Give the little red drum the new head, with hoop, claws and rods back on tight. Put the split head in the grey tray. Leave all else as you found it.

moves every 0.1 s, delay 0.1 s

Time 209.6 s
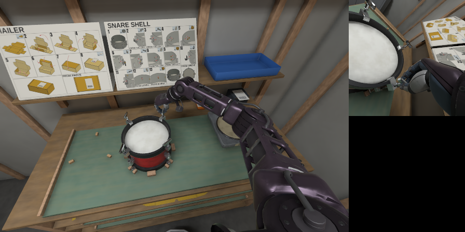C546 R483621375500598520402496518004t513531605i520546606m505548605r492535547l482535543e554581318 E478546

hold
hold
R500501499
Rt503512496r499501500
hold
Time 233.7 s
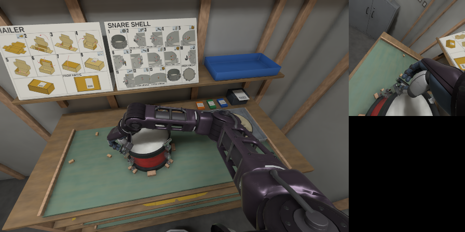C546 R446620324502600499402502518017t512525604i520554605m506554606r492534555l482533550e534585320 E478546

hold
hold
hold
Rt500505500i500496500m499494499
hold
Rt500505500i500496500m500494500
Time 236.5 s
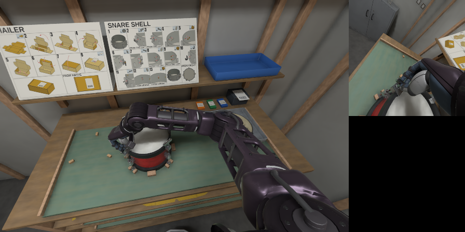C546 R447620324500600497402500518004t513528604i520545605m506545606r492535548l482534543e536585319 E478546

R499501499
hold
hold
R499501499499500499500
hold
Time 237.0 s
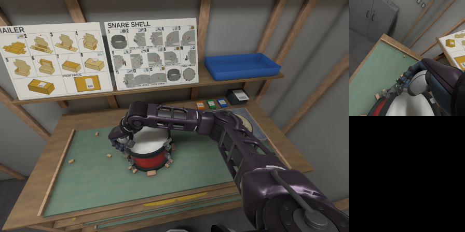C546 R447620324501600496402501518004t513528604i520545605m505544605r492535547l482535543e535585320 E478546

R498502499
R499503499500500499500
R499504499
R499505499
R499505499t499509497i499498499m500495498r499501499
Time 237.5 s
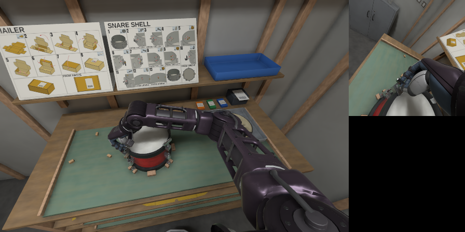C546 R446620324502600495402503518004t513528604i520545605m505543605r492535547l482535543e534585320 E478546

hold
R500504499
hold
hold
R500500499
R499498499
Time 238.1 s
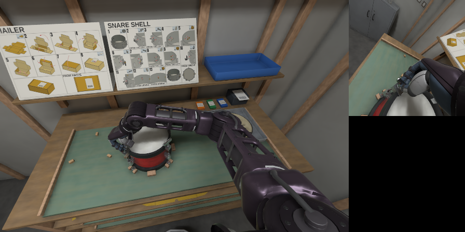C546 R446620324502600495402503518004t512527604i519545604m506543605r491536547l482535543e534585320 E478546

R499498499500500498500
R498499499500500497500
R498500498
R499501498
R500503498
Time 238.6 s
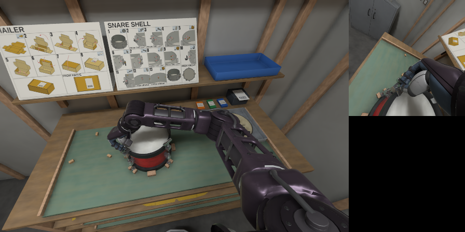C546 R446620324505600494402505518005t512528604i519545605m506544605r491536547l482535543e533584320 E478546

R500504499
R499503499500500499500
R499503499
hold
hold
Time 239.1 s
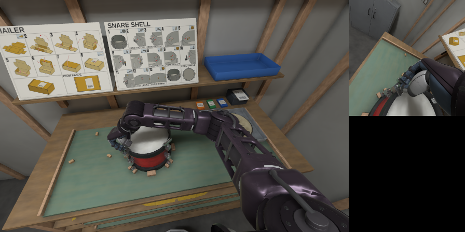C546 R446621324505600494402506518004t512528604i519545605m506543605r491536547l482535543e533585320 E478546

R500500499t500510497i500499500
R500498498501500500500
R499498498502500501500
R499498497503500502500
R500500498502500502500
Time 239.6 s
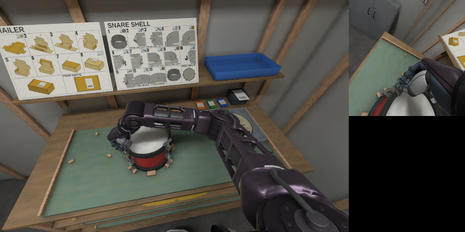C546 R446620324505600496402505518005t512528604i520546605m506544605r491536547l482535543e533585320 E478546

R500502498
R500503499i500497499m498494496
R499503499
R499503499
hold
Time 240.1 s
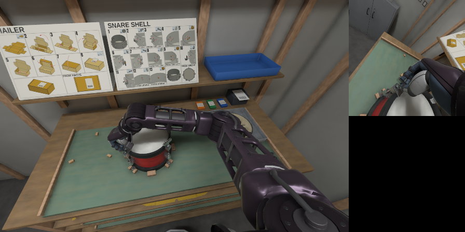C546 R446621324502600498402503518004t512528604i520546605m505544605r491536547l482535543e534585320 E478546

hold
R500500499
R500498499
R500498499501500502500
R501498498501500504500
R501500498
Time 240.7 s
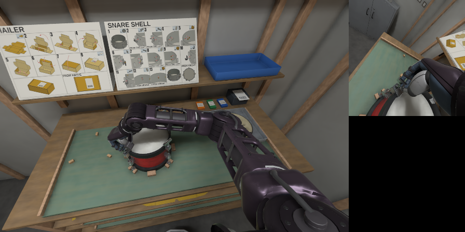C546 R446620324501600498402501518004t512528604i520546605m504544604r491536547l482535543e535585319 E478546

R500502498e503499500
R499503499
R499503499
R499503499
hold
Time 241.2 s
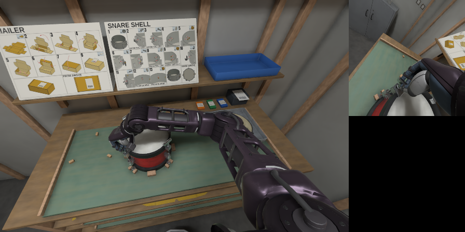C546 R446621324499600498402499518004t512528604i520546605m504544604r491536547l482535543e536586319 E478546

hold
R499500499m501495498
R499498499
R499498498502500500500
R499499497504500501500
R500500497
R500502498
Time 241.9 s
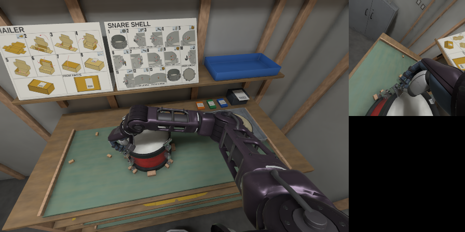C546 R446620323499600501402499518005t512528604i520546605m506544605r491536547l482535543e536586319 E478546

R499503499
R499504499
hold
hold
hold
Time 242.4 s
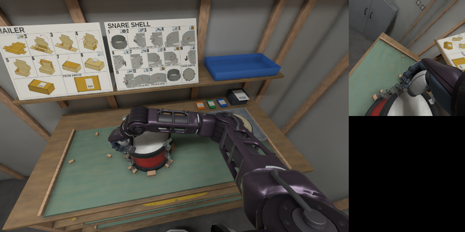C546 R446621324498600502402498518004t512528604i520546605m506544605r491536547l482535543e536586319 E478546

R499500499
R500498499
R500498499501500501500
R500499499502500503500
R500500498
R500501498
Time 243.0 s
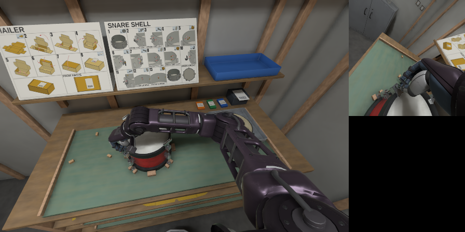C546 R447621323497600503402496518004t512528604i520546605m506544605r491536547l482535543e537586319 E478546

R499503498
R499503499t501509498i499496499m499494497
R499502499
hold
hold
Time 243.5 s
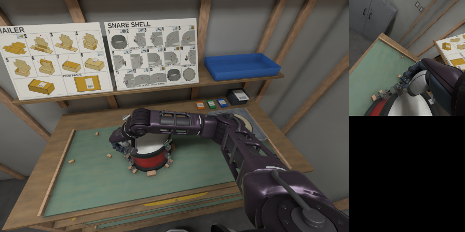C546 R447621324496600503402495518004t512528604i520545605m506544605r491536547l482535543e538587318 E478546

R499501500498500499500t502511496i499496498m499493496
R499501501495500498500t502517494i498493497m498490495
R498501501496500498500t502518493
R499502500498502499500i498492497
R500501499500509499500
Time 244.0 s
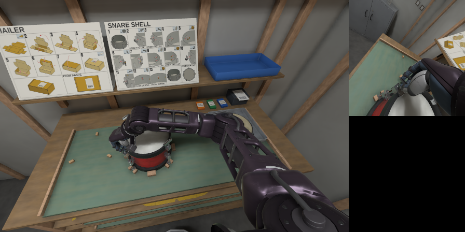C546 R446622324498600499402498518003t513529604i520546605m502543605r491536547l482535543e537587319 E478546

R500501499500517499500
R500501499500524500500
R500501499499528500500e494499501
R500501499499530500500t500517494i498491496m502489494e491487507
R500501498499530500500e487481509
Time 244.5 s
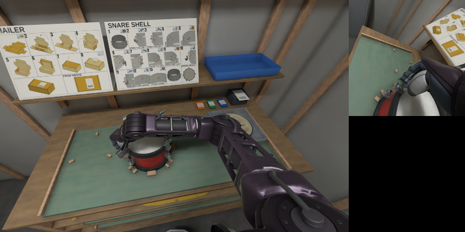C546 R446622324498600498414499552003t513529604i520546605m502543605r491536547l482535543e535588318 E478546

R500500498499530500500e483483507
R499500497499528499500i498493498m497490495e480474509
R499498497500518499500e485473509
R500495497500508500500t503517493i499495498m497488493e493478507
hold
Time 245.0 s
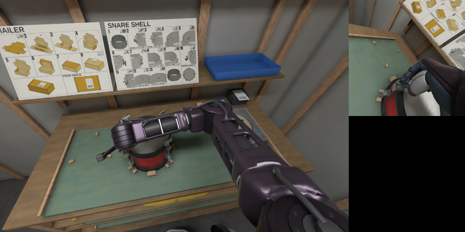C546 R446621324497600499443500582003t510529604i519543605m507546606r491536547l482535543e528577323 E478546

hold
hold
Rt503513496i499496499m497489495
Rt501504499i500499499m498496498
Rt500499500i500501500m500501500
Rt500497500i500503500m500503499
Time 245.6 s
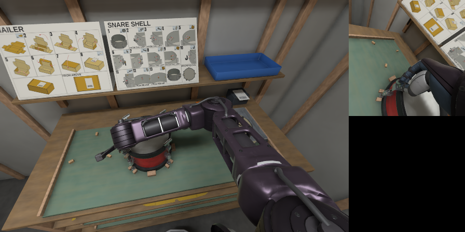C546 R447621324497600498444500583005t511529604i520544605m508547607r491536547l482535543e527574323 E478546

Rt500495500i500505500m501504499
Rt501494500i500508500m500508498r500499503l500500501
Rt501498500m498506499l500498505
Rt502500500m498503500r500498506l500499504
Rm498499500r500500504l500499502
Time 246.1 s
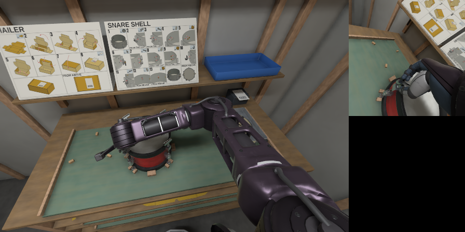C546 R446620324497600498443500582018t511524604i520553605m507555605r491535550l481534546e527574323 E478546

Rl501499502
R499498499m499499500r500500502l501499502
R499490499e499488503
R499482499l500500501e497477505
R500478498r500500501l500500501e499471506
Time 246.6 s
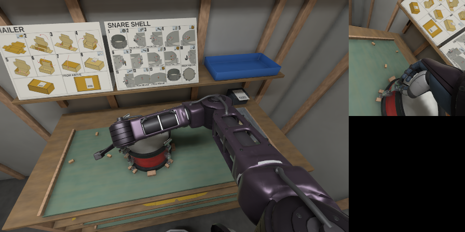C546 R446618324497600498443500582017t513524604i520554605m505554605r491534554l482532549e527572324 E478546

R500480498e499471505
R499487498
Rr500499501
R499499499
hold
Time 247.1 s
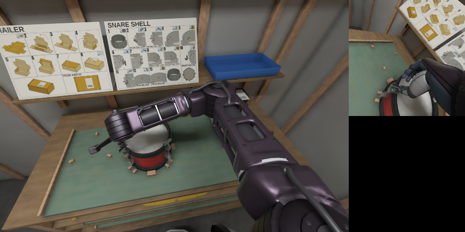C546 R446611324497600498443500582017t513524604i520554605m505554605r491534555l482532550e526562326 E478546

hold
Rt504502501i500504501m500501500
Rt522512498i502520501m500511504r500500504l501500501
Rt538527488i503546493m500538503r499508529l500500511
Rt538540474i502552484m499561490r495543545l493518534
Rt519547464i500545476m498557481r494580526l484553532
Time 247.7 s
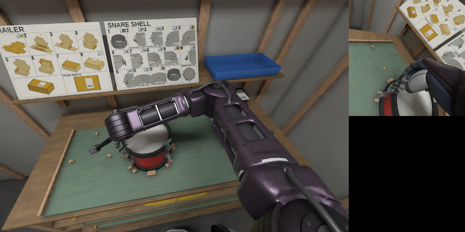C546 R446611324497600498443500582025t534534603i522575606m505568609r491533564l482532553e526562326 E478546

Rt499540467r495575502l483569509
Rt489525480i500511489m499513489r498548482l490550492
Rt494508493i500502498m500502497r500517487l497518490
Rt496498505i501494506m500480512r500498501l501502498
Rt494491511i502487511m500434511r503456517l503481510
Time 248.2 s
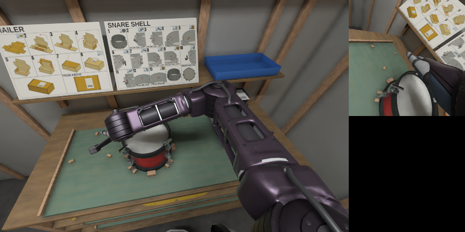C546 R446611324497600498443500582023t550586562i522619582m504624590r485618585l466598577e526562326 E478546

Rt487486514i502478516m501413479r505419497l511447504
Rt481485511m501435451r506424462l514436478
Rt485489506r500457451l510455460
Rt491493503i500493503r500491466l506485465
Rt497497500i500495502m500500493r501500490
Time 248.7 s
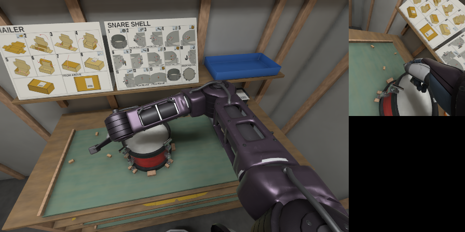C546 R446611324497600498443500582000t531570578i524597600m505534560r491531562l479531562e526562326 E478546

Rt499498501r501500495l501501495
R502500498501496500500
R508501497501489499500t500499500e514489502
R515503496501482499500e524486502
R520504494500476499500t500499500
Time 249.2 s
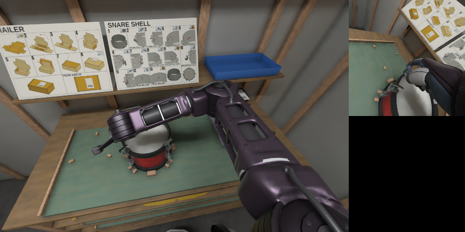C546 R448612324498600499438499579000t528566580i524592602m505534554r492531550l481531546e529561326 E478546

R522504493500472500500
R523504494501471500500
R522506494501472500500
R520510494501474499500
R514514495501480499500
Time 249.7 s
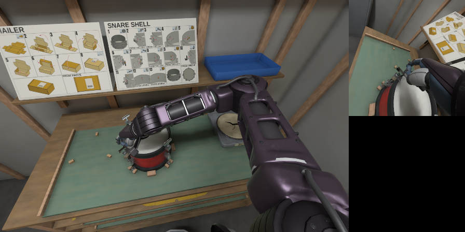C546 R459615321499600499409499542000t528565579i524592602m505534553r492531549l482531546e546558325 E478546

R507520497
R498519497500497500500
R490511496
R483502499
R480500505
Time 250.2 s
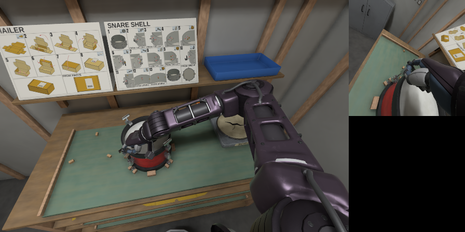C546 R461622320499600500403499525000t528565579i524592602m505534553r492531549l482531546e548561324 E478546

R484500513
R493500520i499503499
R505500521
R515500516i498503499
R521500507i497502500
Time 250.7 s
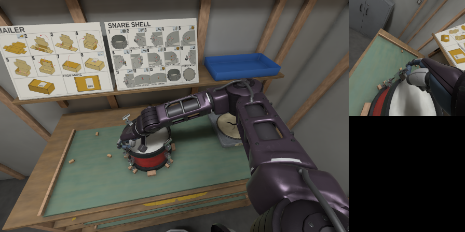C546 R457622326499600500403499525000t528565579i526592602m505534553r492531549l482531546e544560325 E478546

R522500495
R517500485
R508500478
R496500477i500495502e495502501
R485500480
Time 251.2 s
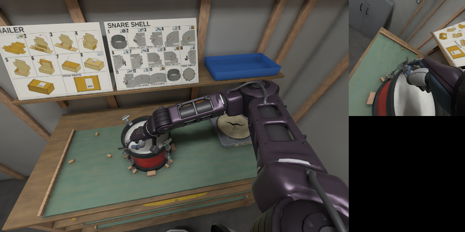C546 R465622324499600500403499526000t528565579i522597600m505534553r492531549l482531546e552561323 E478546

R478500488i504496501
R476500498i505499500
R480499509i503501500
R487499519500499500500i502502499
R498500522i500503499
